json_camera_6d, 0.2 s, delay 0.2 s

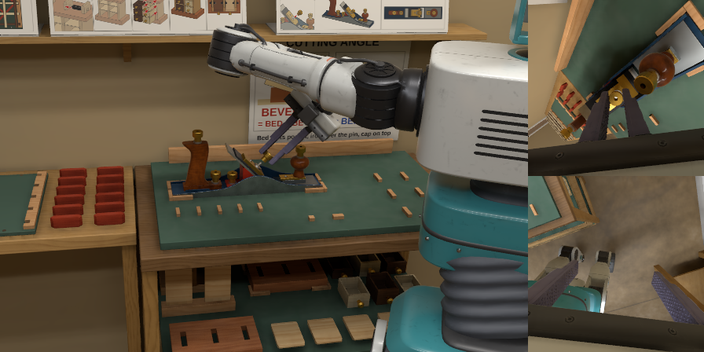R 667 -98 1173, -4 91 42, 96 15 -23, 128. L 14 -50 1480, -67 64 37, 67 74 -7, 23. Base. Camera 682, 4 -91 -42
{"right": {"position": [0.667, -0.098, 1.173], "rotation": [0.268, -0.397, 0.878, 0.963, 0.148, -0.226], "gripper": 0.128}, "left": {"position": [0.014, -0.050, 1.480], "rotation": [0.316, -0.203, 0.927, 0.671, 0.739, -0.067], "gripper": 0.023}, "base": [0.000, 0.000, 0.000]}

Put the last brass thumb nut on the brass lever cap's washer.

{"right": {"position": [0.667, -0.097, 1.173], "rotation": [0.268, -0.397, 0.878, 0.963, 0.148, -0.226], "gripper": 0.128}, "left": {"position": [0.011, -0.048, 1.481], "rotation": [0.316, -0.203, 0.927, 0.671, 0.738, -0.067], "gripper": 0.000}, "base": [0.000, 0.000, 0.000]}
